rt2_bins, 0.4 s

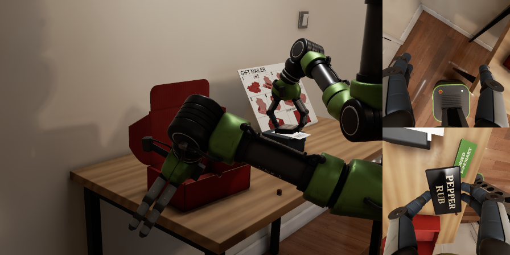R 249 -515 142, -12 3 -99, -94 31 13, 52, tips 0 -36 145, 12 33 146, -12 34 146. L 500 88 122, 46 -5 -89, -10 -99 0, 126, tips 0 76 146, 12 -74 147, -12 -74 147. Base. Camera 273 820 501, 20 -94 -27, -98 -21 1

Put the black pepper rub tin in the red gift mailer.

0 188 189 126 123 120 209 179 128 128 128 128 128 128 128 128 128 128 128 128 128 128 128 0 128 128 128 128 128 128 128 128 128 128 128 128
